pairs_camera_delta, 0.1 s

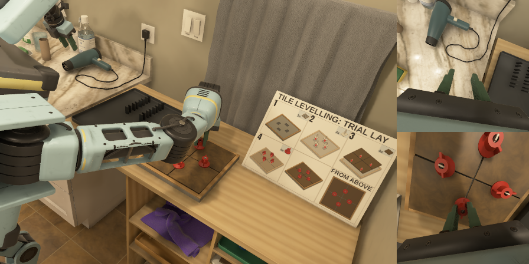R 6 38 1147, -13 80 58, -99 -9 -9, 20. L -539 -363 1294, 7 52 85, 89 36 -29, 40. Base. Camera 752, 13 -80 -59

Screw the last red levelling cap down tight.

R: position x=+1 y=+0 z=+0 rotation rx=+0.1 ry=-0.4 rz=-0.3 grip=+24 | L: position x=+0 y=+0 z=+0
